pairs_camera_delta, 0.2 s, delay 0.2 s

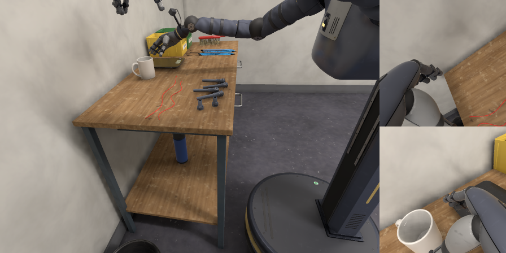R -171 -375 1034, -59 81 5, -54 -44 72, 96, tips 15 -12 123, 21 106 124, 4 106 125, -13 107 122, -28 104 102. L -140 -345 595, 8 82 56, 98 5 -21, 96, tips 15 12 123, 21 -106 124, 4 -106 125, -13 -107 122, -28 -104 102. Camera 934, -8 -82 -56

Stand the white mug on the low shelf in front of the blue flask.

R: position x=-15 y=+21 z=-2 rotation rx=+0.7 ry=+1.9 rz=+0.1 thumb thumb_x=+0 thumb_y=+0 thumb_z=+0 index index_x=+0 index_y=+0 index_z=+0 ring ring_x=+0 ring_y=+0 ring_z=+0 | L: position x=+0 y=+0 z=+0
